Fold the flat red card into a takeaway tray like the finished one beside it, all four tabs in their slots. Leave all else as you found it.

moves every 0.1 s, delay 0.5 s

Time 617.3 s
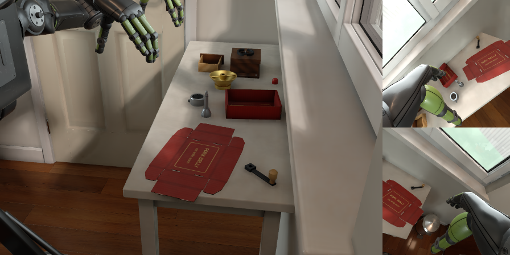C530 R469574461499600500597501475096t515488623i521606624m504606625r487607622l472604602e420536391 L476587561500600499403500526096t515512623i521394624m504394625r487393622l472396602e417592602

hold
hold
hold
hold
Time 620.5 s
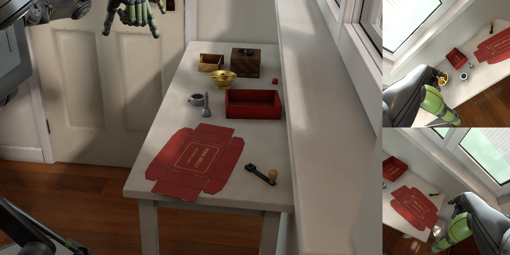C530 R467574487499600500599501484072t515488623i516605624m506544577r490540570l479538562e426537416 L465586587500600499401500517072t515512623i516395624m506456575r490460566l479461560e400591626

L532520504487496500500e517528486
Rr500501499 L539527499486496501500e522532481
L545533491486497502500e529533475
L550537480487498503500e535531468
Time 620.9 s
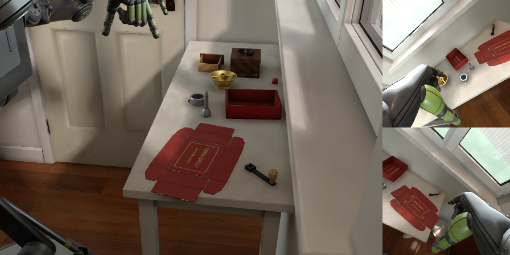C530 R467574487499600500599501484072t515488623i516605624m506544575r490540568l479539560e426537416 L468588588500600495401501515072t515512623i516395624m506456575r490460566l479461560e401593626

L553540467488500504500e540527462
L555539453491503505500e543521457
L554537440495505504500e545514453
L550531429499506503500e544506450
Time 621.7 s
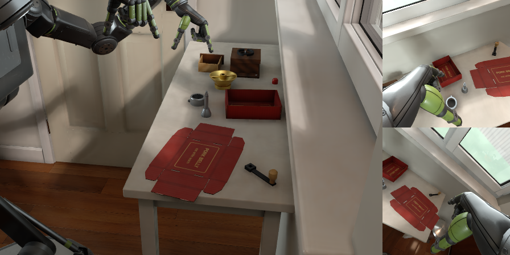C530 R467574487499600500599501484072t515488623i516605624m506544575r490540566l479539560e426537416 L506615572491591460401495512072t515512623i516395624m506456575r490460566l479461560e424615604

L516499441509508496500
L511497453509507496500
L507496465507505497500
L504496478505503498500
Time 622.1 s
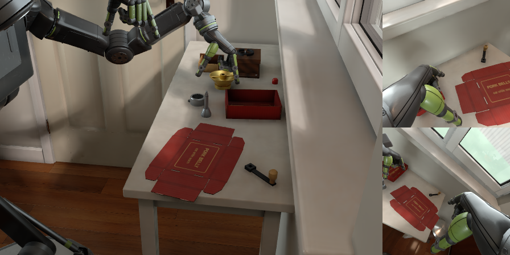C530 R467574487499600500599501484072t515488623i516605624m506544575r490540566l479539560e426537416 L523625540482592466403490524072t515512623i516395624m506456575r490460566l479461560e442615582

L501497490
hold
L498499500500500499500
hold
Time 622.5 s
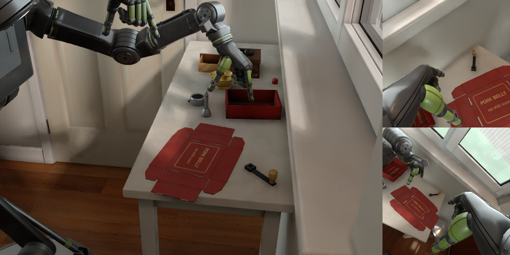C530 R467574487499600500599501484072t515488623i516605624m506544575r490540566l479539560e426537417 L530626517483597480406491534072t515512623i516395624m506456575r490460566l479461560e452608565

L499499500
hold
R499500499500499500500t500501500i500499500 L499499499t500499500i500501500
R501508499500492500500t500505502i500495502m500500499r500500499l500500499 L499501495t500493502i500507502m500500499r500500499l500500499
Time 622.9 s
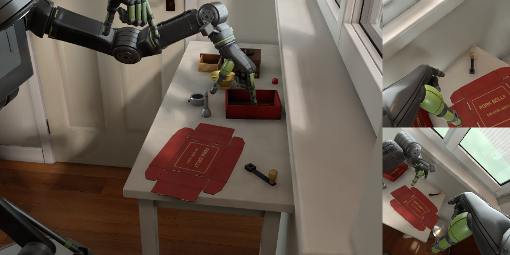C530 R467574487499600500599501484072t515488623i516605624m506544575r490540566l479539560e426537417 L531625513484597484407491535072t515512623i516395624m506456575r490460566l479461560e453606560

R503517499500485500500t500502501i500498501m500500499r500500499 L499503491t500496501i500504501r500501500l501500500
R506526498500481500500m500499500r500499500 L499506487r500501500
R508532498500481500500t500501500i499499500m500500501r500500501 L499507484t500498500i499502500r500500501
R508535498500481500500l500500501 L499508483t500494501i499506501r500499499l500500499
R508535498500481500500t500502501 L499507483t500495500i500504500m500500501r500499500l499500500
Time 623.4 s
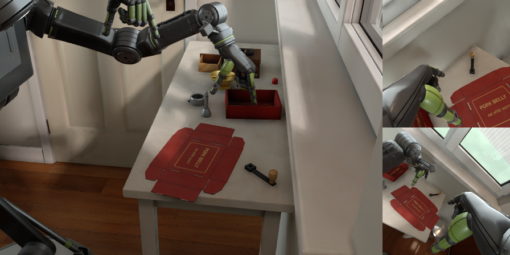C530 R467574487499600500599501486070t515489623i516604624m506544575r490540566l479539560e426537417 L531625513485597484407491535070t515511623i516396624m506456575r490460566l479461560e453606560

R508534498500481500500i500501499e502527485 L499508484t500491502i500509502m500500499r500500499l500500499
R508534499500481500500t500502500e501525487 L499509485t500497500i500502500m500500501r500500501l500500501
R508534499500481500500t500508502i500498501m500500499r500500499l501500499 L499510485t500495501i500505501m500500499r500500499l501500500
R508535499500481500500t500503500i500501499 L499511486t500488500i500513500m500500497r500500497l500499498
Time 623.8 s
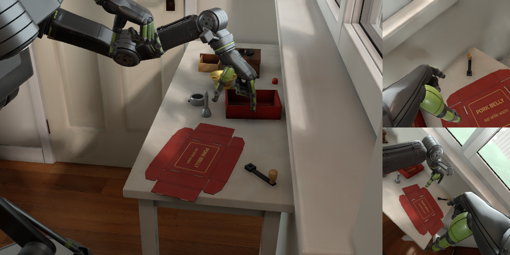C530 R471586487499600499599501513065t515491624i515600625m506543574r490540566l479539559e428546410 L531628508485597484407491535063t515507624i515401625m506456574r490460566l479461560e453607557

R508535498500481500500t500506501i500499500 L499512489t500500499i500501499m500500501r500501500l501500500
R508535498500481500500t500513501i500489502m500500497r500500497l500500498 L499514490i500498499m500500501r500500501l500500501
R508534499500481500500t500501500i500498500m500500501r499500500l500500501 L499515492t500504498i500495497m500500502
R507534499500481500500t500508501i500490501m500500498r500500498l500500499e501523499 L499516494t500498499i500501500
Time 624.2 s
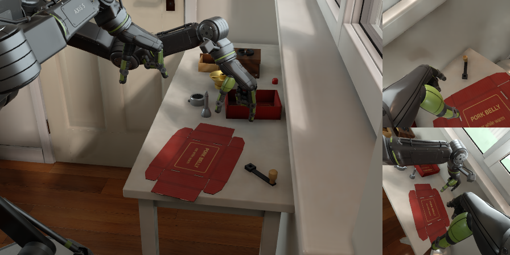C530 R474602486499600499591502540061t515494624i515596626m506544575r490540567l478539560e429557404 L531632501485597484407491535052t515499626i515408626m506456574r490460566l479461559e453608553

R506535499500481500500t500494498i500507497m500500502r500500502l500500501e501520500 L498517496t500487500i501514499m500500498r500500498l500500498
R506535499500481499500t500497498l500500501 L498517498t500498497i500504492m500500501r500500501l501500500
R504536500500481500500 L498517499t500498493i500501492m500500501r500500501
R503534500500481500500t500500499i500502498 L500515500t500502492i500496492m500500501r500500501l500500501
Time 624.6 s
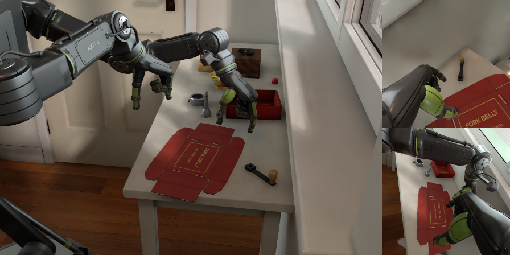C530 R478617485499600498576502564049t515504626i515591628m506544573r490540565l479539558e429569401 L531639496485597484407491535049t515497625i515410626m506456574r490460566l479461559e452609549

R502535500500481500500t500507501i500501500m500500499r500500499l500500499 L499518500t500499493i500501493
R501535500500481499500t500502500i500504498m500500499r500500499l501500500 L499517500t500496491i500504493
R499531500500481499500i500502498m500499500r500501500 L498515500t500495491i500504493
R499526500500482500500t500499499i500495499m500500501r500500501 L498512500t500494498i500504500m500500499r500500499l501500499
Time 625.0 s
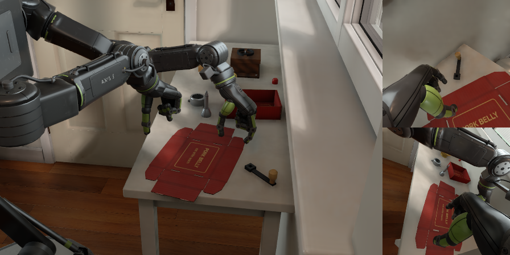C530 R481633485499600498555502583051t515501625i515591627m506544574r490540566l479539559e429579401 L531646494485597484407491535037t515490623i516420621m506456574r490460566l479461559e451613548

R499519500500488500500 L498509500t500489498i501510498m500500497r500500497l501500497
R499514500t500506499i500501500m500501500r500500499 L499506500t500497499i500502499m500501500r500499500l501500500
R499506500t500515499i500491501m500500497r500500497l500500498 Lt500492496i501507496m500500499r500500499l500500499
Rt500502500i500499500m500500499r500500499l499500500 Lt501503497i500497498m500500502r500500502l500500502
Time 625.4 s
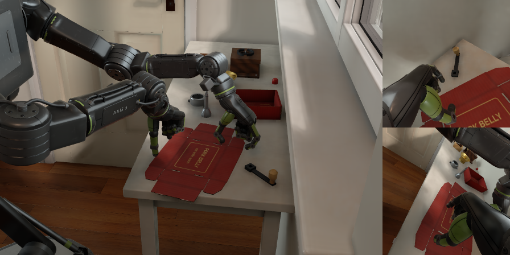C530 R482648485499600498530502595050t515504625i515595627m506544574r490540566l479539559e430590404 L531654494485597484407491535035t516488612i515420611m506456574r490460566l478461560e450615547

Rt500509501i501488500m500500498r500500499l500500499 Ll500500501
Rt501517499i502480498m500500497r500500497l500500498 Lt500504499
Rt502524497i502474497 Li500498500
Rt500491500i500507499m500500502r500500502l500500501
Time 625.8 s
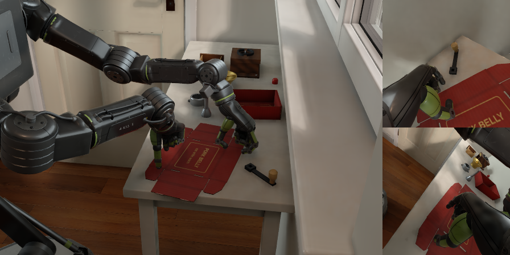C530 R482656485499600498517502599046t515506624i515592626m506544574r490540566l479539560e430596407 L531658494485597484407491535024t516480609i516426609m506457573r490460565l479461558e449616547

Rt499478501i498520499m500500502r500500502l500500502 L498498501
R498498500t496476501m500500502 L498497501
Rt497489499m500500502r500500501l500500501
Ri500503499
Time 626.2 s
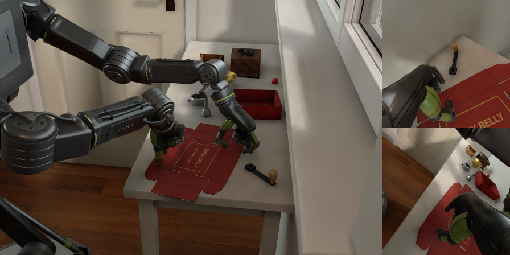C530 R482656485500600498517502599022t516522624i516573626m506544571r490540563l479539557e430597407 L531658494485597483407491535027t516482606i516424607m506457574r490460566l479461560e449616547

Rr500500501
hold
L499504501
Rt501500500 L499514503
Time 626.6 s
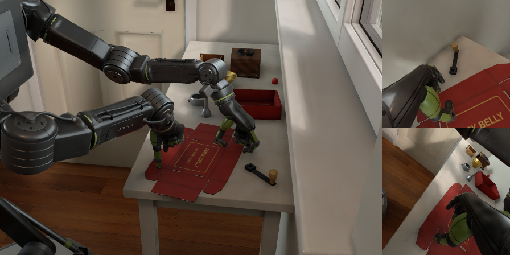C530 R482656485500600498517502599044t514506624i515587624m506544573r490540565l478539559e430597407 L531658495485597483407491535027t516482606i516424607m506457574r490460566l479461560e449616547

L499520503
L498517501
L498510500
L497507500
L497505500i499498502
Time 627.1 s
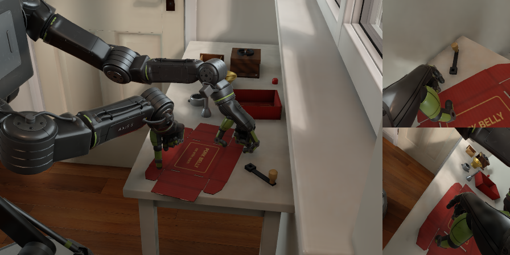C530 R482656485500600498517502599047t513505623i515589624m506544574r490540566l478539559e430597407 L531658495485597483407491535027t516482606i516424607m506457574r490460566l479461560e449616547

R500499500 L497504501
Li499498503
L494503502
L490503504
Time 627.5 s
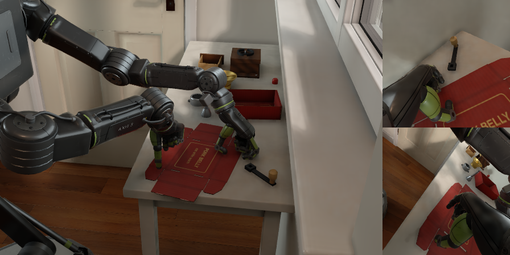C530 R482656485500600498517502599046t514505623i515589624m506544574r490540566l478539559e430597407 L532664495486597483407492535027t516482606i517425606m506457574r490460566l479461560e448618546

L486503506i499498502
L483503507
L483503507
L483503507i500500502
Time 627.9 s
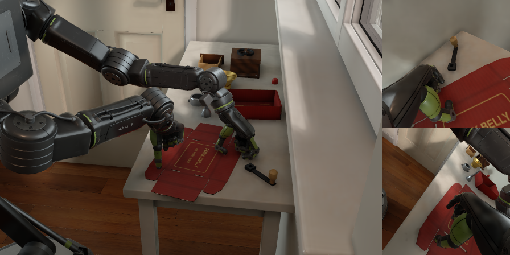C530 R482656485499600498517502599046t514505623i515589624m506544574r490540566l478539559e430597407 L532664495486598483407493535027t516482606i516425606m506457574r490460566l479461560e448618546

L483502507i500501502
L483502507
L483502507i500502501
L483502507
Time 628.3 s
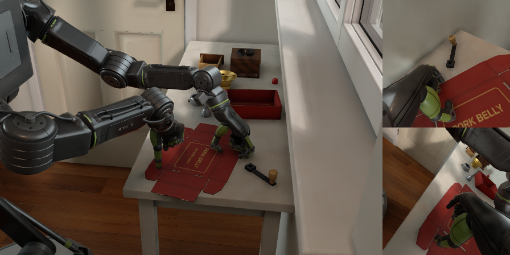C530 R482656485500600498517502599046t514505623i515589624m506544574r490540566l478539559e430597407 L528664497486598483407493535028t516482606i516422608m506457574r490460566l479461560e445622550

L484502507
L484502507i500501500
L483502506
L483501506
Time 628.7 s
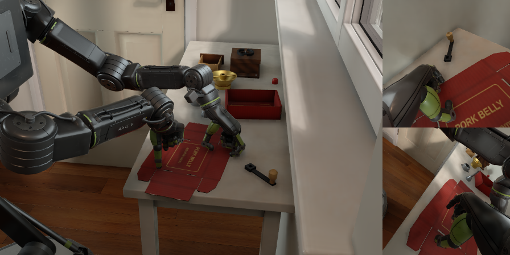C530 R482656485500600498517502599046t514505623i515589624m506544574r490540566l478539559e430597407 L521663499486598483407493535028t516482606i516422609m506457574r490460566l479461560e442627555

L484501506
L487501505
hold
Li499500500
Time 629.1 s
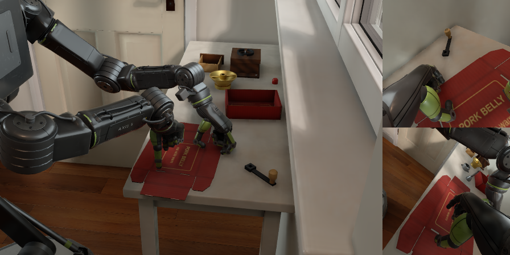C530 R482656485500600498517502599046t514505623i515589624m506544574r490540566l478539559e430597407 L515663502486597483407492535027t516482606i516424608m506457574r490460566l479461560e438630560

hold
hold
R500502501500498500500
R501507503499496500500
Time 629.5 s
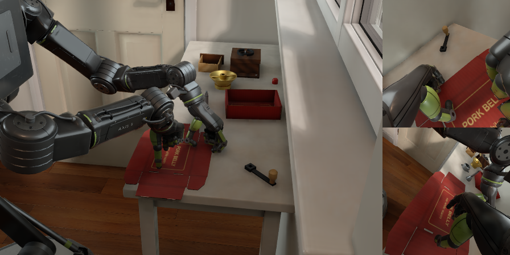C530 R482656485500600498517502599046t514505623i515589624m506544574r490540566l478539559e430597407 L510663504485597483407492535027t516482606i516424608m506457574r490460566l479461560e434633564

R501511503499496500500
R500512501 Li499499500
R499512500
R499510500
R499513499
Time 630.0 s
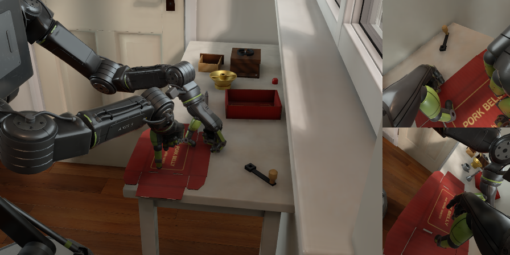C530 R482656485499600498516502599046t514505623i515589624m506544574r490540566l478539559e431597408 L509664504485597483407492535027t516482606i516424608m506457574r490460566l479461560e434633564

R499514498
R499515497t499500500 Li500501500
Ri499503501
Ri499504501
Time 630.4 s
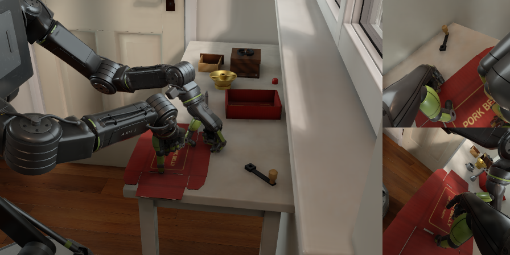C530 R483660486500600498512502599046t514505623i515588623m506544574r490540566l478539559e431599410 L509664504485597483407492535027t516482606i516424607m506457574r490460566l479461560e434633564

Rt498500500
hold
Ri499505501 Li500502500
hold
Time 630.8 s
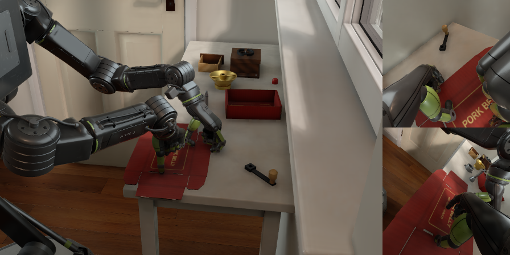C530 R483661486500600499512501599046t514505623i516587623m506544574r490540566l478539559e431601411 L509664504485597483407491535028t516482606i516423607m506457574r490460566l479461560e434633564

R498516498i499506501 L498500500i500502501
Rt498500499 L496500501
Ri499507500 L494498501i500503500
Ri498508500 L493496501
R499515498 L493493501i501507499
Ri498509500 L493491501500500500500i501510498
